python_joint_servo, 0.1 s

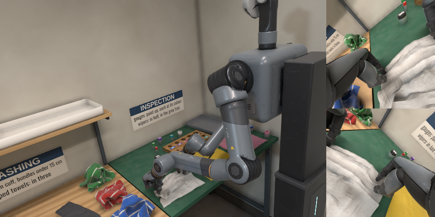R joints 43 -5 -99 65 4 -64 99, 405 215 17, 1 1 -100, 97 23 2, 9, tips 17 22 124, 24 50 125, 6 44 75, -13 40 66. L joints -29 13 3 107 11 -43 8, 372 398 16, 0 -1 -100, -98 -22 0, 1, tips 17 -26 123, 23 -43 122, 6 -45 63, -14 -43 56. Torso joints 789. Base. Camera -469 825 770, 79 -51 -34, -57 -81 -13
right.servo_j([0.759, -0.083, -1.723, 1.127, 0.061, -1.116, 1.729])
right.gripper.move(0.009)
right.move_thumb(0.017, 0.022, 0.124)
right.move_index(0.024, 0.050, 0.125)
right.move_middle(0.006, 0.044, 0.075)
right.move_ring(-0.013, 0.040, 0.066)
left.servo_j([-0.507, 0.234, 0.047, 1.874, 0.199, -0.748, 0.135])
left.gripper.move(0.001)
left.move_thumb(0.017, -0.026, 0.123)
left.move_index(0.023, -0.043, 0.122)
left.move_middle(0.006, -0.045, 0.063)
left.move_ring(-0.014, -0.043, 0.056)
torso.move(0.789)
base.move(0.000, 0.000, 0.000)

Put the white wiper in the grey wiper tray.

right.servo_j([0.761, -0.084, -1.717, 1.129, 0.074, -1.118, 1.718])
right.gripper.move(0.001)
right.move_thumb(0.017, 0.036, 0.124)
right.move_index(0.025, 0.061, 0.125)
left.servo_j([-0.504, 0.234, 0.047, 1.868, 0.200, -0.745, 0.135])
left.gripper.move(0.000)
left.move_thumb(0.018, -0.030, 0.123)
left.move_index(0.023, -0.040, 0.120)
left.move_ring(-0.013, -0.043, 0.056)
